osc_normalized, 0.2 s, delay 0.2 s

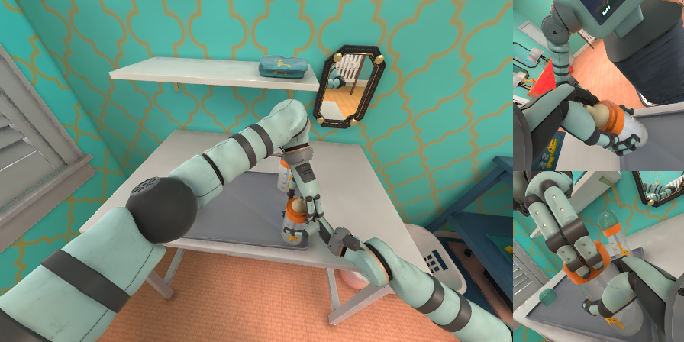R 476 -123 81, 18 95 -25, 98 -19 0, 34, tips 12 14 103, 20 60 103, 4 61 105. L 471 -145 140, -1 -1 -100, 92 39 -1, 54, tips 13 -5 105, 18 -72 105, 3 -71 105. Camera 218 -11 488, 75 -8 -66, -9 -100 2

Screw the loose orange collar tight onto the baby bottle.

[0.000, 0.000, 0.000, 0.000, 0.000, 0.000, 0.52, 0.013, 0.001, 0.000, 0.000, 0.000, 0.000, 0.000, 0.000, 0.000, 0.002, -0.003, 0.001, 0.009, -0.001, 0.029, -0.38, 0.001, 0.030, 0.001, 0.001, -0.020, 0.000, 0.000, -0.013, 0.001]
